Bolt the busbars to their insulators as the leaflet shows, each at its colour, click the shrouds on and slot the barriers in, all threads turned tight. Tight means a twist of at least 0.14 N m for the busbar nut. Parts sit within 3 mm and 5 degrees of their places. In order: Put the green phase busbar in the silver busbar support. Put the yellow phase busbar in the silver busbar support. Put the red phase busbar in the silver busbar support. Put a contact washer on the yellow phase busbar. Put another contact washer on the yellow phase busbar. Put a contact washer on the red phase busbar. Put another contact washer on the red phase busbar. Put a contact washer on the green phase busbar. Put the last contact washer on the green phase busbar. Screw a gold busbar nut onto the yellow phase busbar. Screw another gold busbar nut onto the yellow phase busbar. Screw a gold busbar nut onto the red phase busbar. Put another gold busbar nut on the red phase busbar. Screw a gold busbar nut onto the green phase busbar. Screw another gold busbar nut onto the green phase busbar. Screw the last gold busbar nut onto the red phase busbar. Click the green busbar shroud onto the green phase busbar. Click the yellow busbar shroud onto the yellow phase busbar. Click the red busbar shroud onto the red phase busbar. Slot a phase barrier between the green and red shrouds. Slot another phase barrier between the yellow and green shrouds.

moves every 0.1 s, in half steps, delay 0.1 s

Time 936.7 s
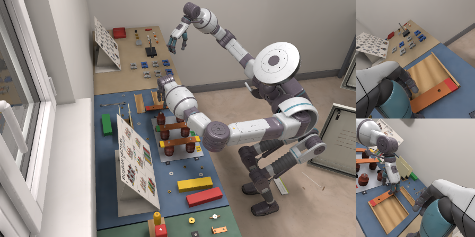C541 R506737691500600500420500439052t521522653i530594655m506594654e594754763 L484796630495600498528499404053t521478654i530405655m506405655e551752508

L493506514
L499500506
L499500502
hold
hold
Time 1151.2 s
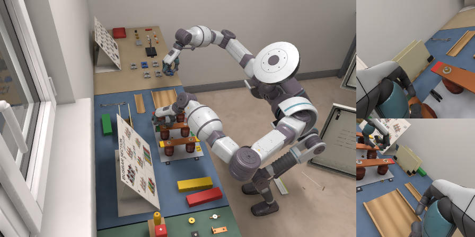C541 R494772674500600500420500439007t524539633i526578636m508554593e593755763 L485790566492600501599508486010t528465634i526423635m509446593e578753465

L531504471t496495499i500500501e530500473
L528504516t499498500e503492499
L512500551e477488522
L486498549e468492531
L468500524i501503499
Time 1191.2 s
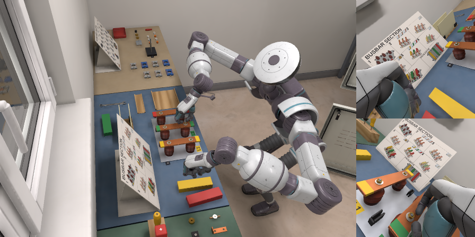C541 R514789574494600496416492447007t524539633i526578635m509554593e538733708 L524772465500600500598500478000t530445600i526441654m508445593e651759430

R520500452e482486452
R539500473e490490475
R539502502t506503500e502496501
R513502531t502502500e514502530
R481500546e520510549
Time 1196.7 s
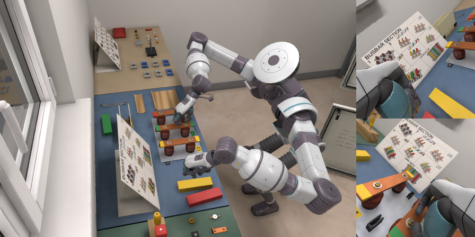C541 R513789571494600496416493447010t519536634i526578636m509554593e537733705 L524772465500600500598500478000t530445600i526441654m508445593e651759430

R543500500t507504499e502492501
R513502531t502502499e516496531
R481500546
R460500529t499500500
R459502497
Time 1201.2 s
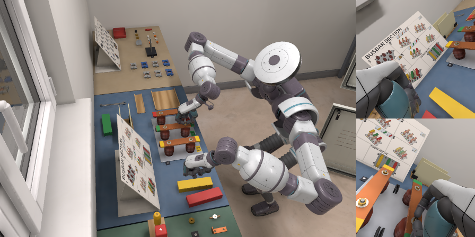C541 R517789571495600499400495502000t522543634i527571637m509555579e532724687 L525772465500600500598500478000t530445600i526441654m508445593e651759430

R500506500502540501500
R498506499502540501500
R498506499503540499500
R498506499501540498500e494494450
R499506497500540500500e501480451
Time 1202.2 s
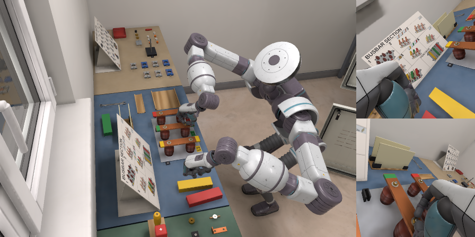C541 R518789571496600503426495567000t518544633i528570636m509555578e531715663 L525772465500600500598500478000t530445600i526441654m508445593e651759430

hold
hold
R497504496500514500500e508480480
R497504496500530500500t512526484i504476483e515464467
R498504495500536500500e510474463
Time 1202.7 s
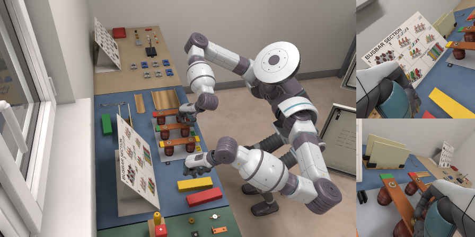C541 R518789571496600504431495572000t518544633i528570636m509556578e532714661 L525772465500600500598500478000t530445600i526441654m508445593e651759430

R498504495500534500500e510478463
R497504496500526500500e510480471
R498504495500518500500e508484480
R498500499500494500500e497506505
Rt514526483
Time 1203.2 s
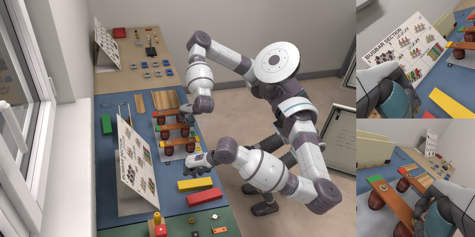C541 R518789571498600504448495585000t518544634i528570636m509556578e535707654 L525772465500600500598500478000t530445600i526441654m508445593e651759430

hold
hold
hold
Rt508516492i502486492
Rt501502499i500498499
Rt500499500i500501500
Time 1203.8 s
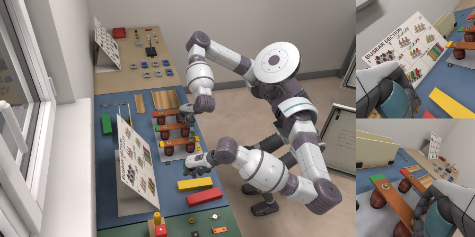C541 R518789571497600504444495583000t519544634i529570636m509556578e534709656 L525772465500600500598500478000t530445600i526441654m508445593e651759430

hold
Rt500498500i500502500
Rt500498500
Rt501495500i499505500m500499502
Rt503494500i499507500m500499507
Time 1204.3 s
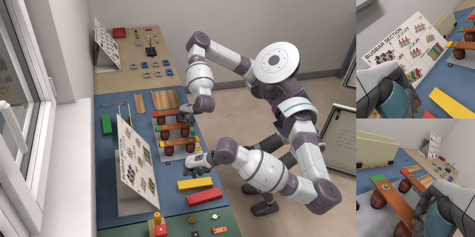C541 R517789571497600504444495583002t519542634i528572636m509556578e534709655 L524772465500600500598500478000t530445600i526441654m508445593e651759430

Rt504497500i499505499m500500507
Ri499503499m500500508
Rm500500507
Ri499500500m500500506
R500496500m500500504
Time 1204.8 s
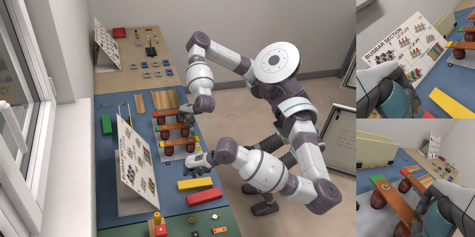C541 R517789571497600504445495583008t523538634i527579635m509554590e534709655 L524772465500600500598500478000t530445600i526441654m508445593e651759430

R500490500t501500500
R500482500
R500474500
R496470507497496501500
R486474522495488502500
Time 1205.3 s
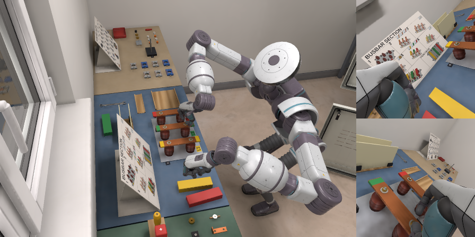C541 R517784571497600504444495583008t524538634i526578635m509554593e535707656 L524772465500600500598500478000t530445600i526441654m508445593e651759430

R477482540491482504500
R468486553486474506500e512502599
R462490561483470507500e517510619
R461492563483470507500
R461498563483468507500e517546628
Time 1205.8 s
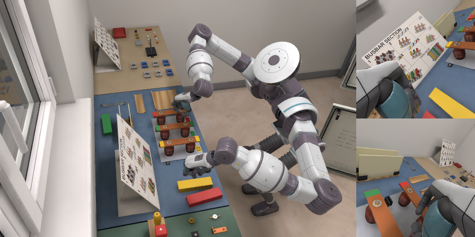C541 R509780583493599492428501569008t524538634i526578635m509554593e538707678 L524772465500600500598500478000t530445600i526441654m508445593e651759430

R461500563483468507500e515572632
R461502563483468507500e520588632
R458502564483470507500e526598624
R458502564483470507500e542584620
R459508562483470507500e554568613
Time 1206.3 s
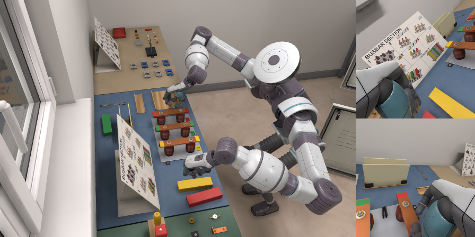C541 R498780599492596475411505544008t524538634i526578635m509554593e543726712 L524772465500600500598500478000t530445600i526441654m508445593e651759430

R460514560482468509500e561564604
R464528558480468508500e564566594
R466540552481470506500
R471552543481470506500
R475562535481470506500
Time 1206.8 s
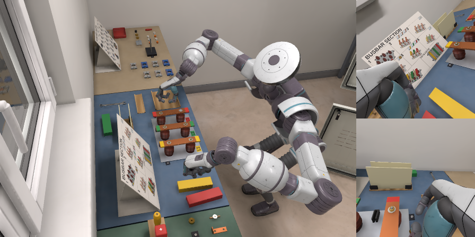C541 R488786613497591458401503516008t524538634i526578635m509554593e559744738 L524772465500600500598500478000t530445600i526441654m508445593e651759430

R481566528481470506500
R487560520483474507500e540540536
R491546513488482505500e524522519
R495530506492488503500
R496516503
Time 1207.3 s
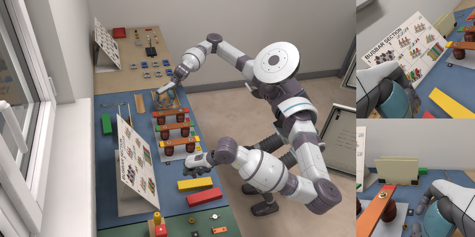C541 R485800619503585447400498492008t524538634i526578635m509554593e570756749 L524772465500600500598500478000t530445600i526441654m508445593e651759430

hold
R500502500
hold
hold
hold
R498512486501502498500
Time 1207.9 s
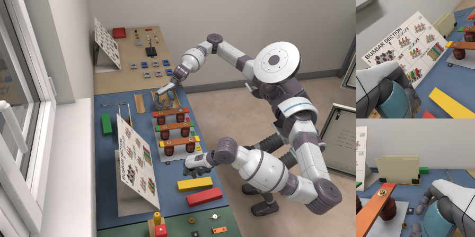C541 R484802619503584446400498491008t524538634i526578635m509554593e571757750 L524772465500600500598500478000t530445600i526441654m508445593e651759430

R499524472504504497500
R500534464505506496500
R500538464505508496500
R502530474505506496500
R502518488504504497500
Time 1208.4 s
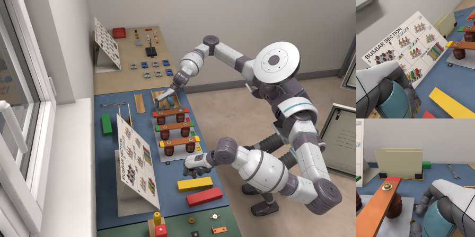C541 R484809612504586448400502496008t524538634i526578635m509554593e564758745 L524772465500600500598500478000t530445600i526441654m508445593e651759430

R502510496
R501504498
hold
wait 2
R500500500t500504500i500496500
Rt500505500i501495500
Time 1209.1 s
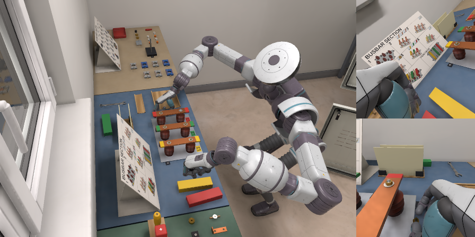C541 R485811611504586449400503497008t524538634i526578635m509554593e562758743 L524772465500600500598500478000t530445600i526441654m508445593e651759430

Ri501495500
Rt500503500i501495500
Rt500503500i500495500
Rt500503500i500495500
Rt500500499i500499499
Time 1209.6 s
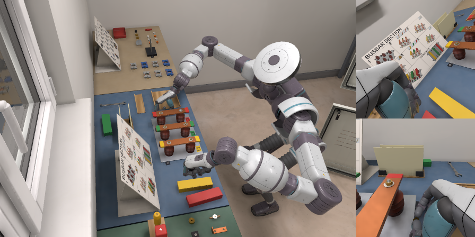C541 R485811611504586449400503497000t524543634i527571636m509554593e562758743 L524772465500600500598500478000t530445600i526441654m508445593e651759430

Rt501502497i501497497m500500498
Rm500500496
Rt501505498i501495498
Rt500506498m500500496
Rt501507498i501495498m500500496
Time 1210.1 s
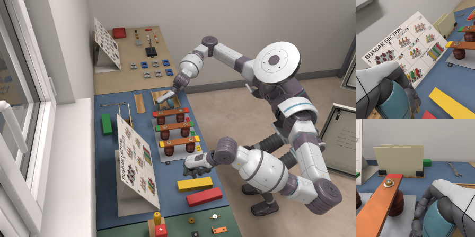C541 R485811611504586449400503497000t524542633i527570635m509555589e562758743 L524772465500600500598500478000t530445600i526441654m508445593e651759430

Ri501494498m500500496
Rt501508497i501493497m500500496
hold
R500500500t501509496i501492496m500500496
R500496500
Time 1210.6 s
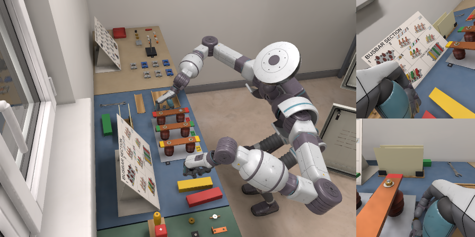C541 R485811611504586449400503497000t524543634i527570636m509555583e562758743 L524772465500600500598500478000t530445600i526441654m508445593e651759430

R500488500e499488497
R500478500m500501498
R501468498504498502500
R505456496509494505500
R508444493517490506500
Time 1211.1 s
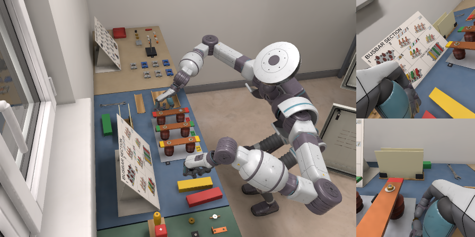C541 R485807611504587450400502496000t524543634i527570636m509556579e562756743 L524772465500600500598500478000t530445600i526441654m508445593e651759430

R509430491524484510500e487456482 Le500502500
R517422489527482509500e485446477
R529422483529482510500
R545438478529482510500
R559458472528482512500
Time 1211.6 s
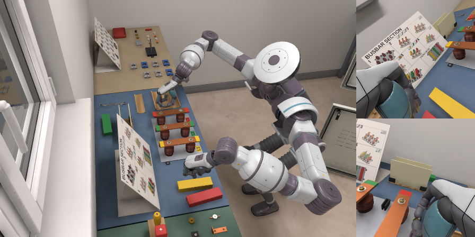C541 R489789609501595470402496482000t524543634i527570636m509556579e559745738 L524772465500600500598500478000t530445600i526441654m508445593e651759430

R570478469528482512500e483458471
R572492470527482509500e482458468
R563500474523484507500e481476472
R544506480516490504500e478500477
R523508490508494502500e484514487
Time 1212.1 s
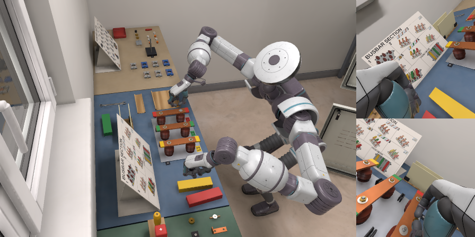C541 R506783602494600493407492465000t524543634i527570636m509556579e554735731 L525772465500600500598500478000t530445600i526441654m508445593e651759430

R511504497e493510492
R504502500
R501500498501500498500
hold
R500500500
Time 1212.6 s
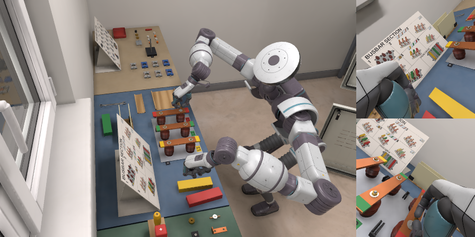C541 R510784601493600497408493462000t524543634i527570636m509556579e552737729 L524772465500600500598500478000t530445600i526441654m508445593e651760430

hold
hold
R499506502
R499512502
R500514500
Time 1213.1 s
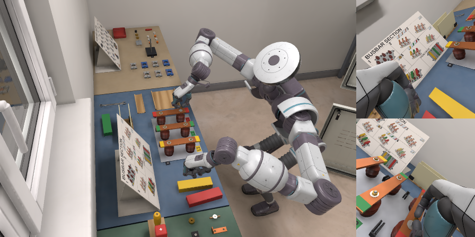C541 R510784601494600497408493462000t524543634i527570636m509556579e552737729 L524772465500600500598500478000t530445600i526441654m508445593e651759430

R500514500
R500514500
R500512500
R500508500
hold
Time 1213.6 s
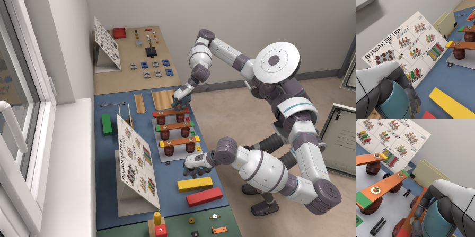C541 R510788601494600497408493462000t524543633i527570636m509556579e551739729 L524772465500600500598500478000t530445600i526441654m508445593e651760430

hold
R500500500
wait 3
Rt501505498i501495497
Rt500501500i500499500
Rt500499500i500501500
hold
Rt500498500i500502500
Rt500497500i499505500m500499505
Rt500495500i499506500m500498509
Rt500497500m500498509
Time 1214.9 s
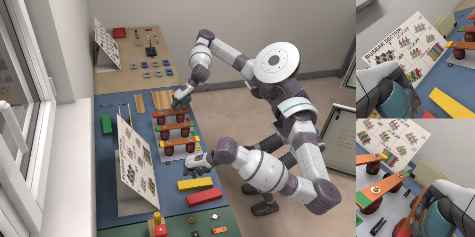C541 R510788601494600497408493462004t524540634i527574636m509555582e551739729 L524772465500600500598500478000t530445600i526441654m508445593e651760430

Rt500499500m500500507
Ri500501499m500501505
R502502496
R506506485
R512508481499500502500m500500501
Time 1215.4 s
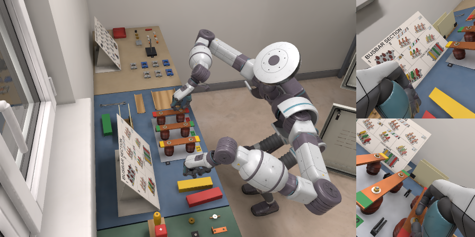C541 R510788601494600497408493462007t524538633i526578635m509554592e551739729 L524772465500600500598500478000t530445600i526441654m508445593e651759430

R518506491
R517502511
R499498538
R477498544
R461502527i500497499e514504516
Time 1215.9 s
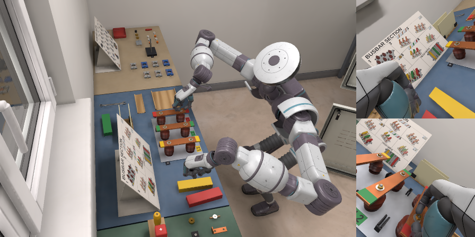C541 R512789603492600497408492462008t524538633i526580636m509554593e552740730 L525772464500600500598500478000t530445600i526441654m508445593e651759430

R465502493
R490500459
R518500453
R540498475
R535500507t504505498
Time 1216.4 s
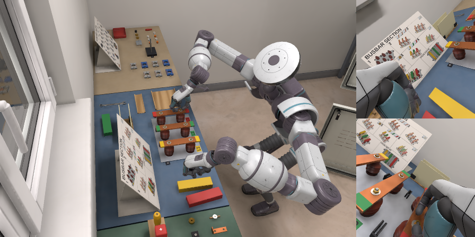C541 R510789599493600497408492462010t522536634i526578635m509554593e550740728 L524772465500600500598500478000t530445600i526441654m508445593e651759430

R509500539t502502499e529502535
R481500546t500501500
R461502527
R463502492
R490500459
